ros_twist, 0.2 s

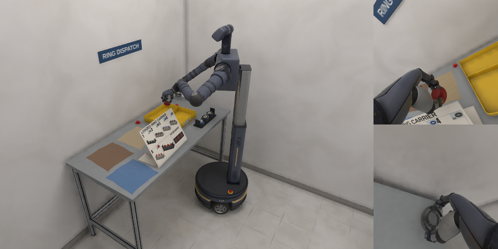R 506 -574 57, 0 0 -100, 68 -74 0, 64, tips 15 7 125, 24 86 126, 6 85 125, -10 41 57, -22 41 51. L 490 169 327, 14 -4 -99, -96 25 -14, 20, tips 16 -28 124, 24 -61 126, 6 -65 125, -10 -43 56, -22 -42 51. Base. Camera 135 2033 1246, 9 -85 -51, -99 -10 0

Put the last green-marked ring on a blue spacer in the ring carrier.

right_twist: {linear: {x: -0.055, y: 0.088, z: 0.159}, angular: {x: -0.01, y: -0.01, z: 0.17}}
right_gripper: {position: 0.049}
right_thumb: {thumb_x: 0.000, thumb_y: 0.000, thumb_z: 0.000}
right_index: {index_x: 0.000, index_y: 0.000, index_z: 0.000}
right_middle: {middle_x: 0.000, middle_y: 0.000, middle_z: 0.000}
right_ring: {ring_x: -0.004, ring_y: 0.007, ring_z: -0.007}
right_little: {little_x: 0.000, little_y: 0.000, little_z: 0.000}
left_twist: {linear: {x: 0.000, y: 0.000, z: 0.000}, angular: {x: 0.00, y: 0.00, z: 0.00}}
left_gripper: {position: 0.005}
left_thumb: {thumb_x: 0.000, thumb_y: 0.000, thumb_z: 0.000}
left_index: {index_x: 0.000, index_y: 0.000, index_z: 0.000}
left_middle: {middle_x: 0.000, middle_y: 0.000, middle_z: 0.000}
left_ring: {ring_x: 0.000, ring_y: 0.000, ring_z: 0.000}
left_little: {little_x: 0.000, little_y: 0.000, little_z: 0.000}
cmd_vel: {linear: {x: 0.000, y: 0.000}, angular: {z: 0.00}}
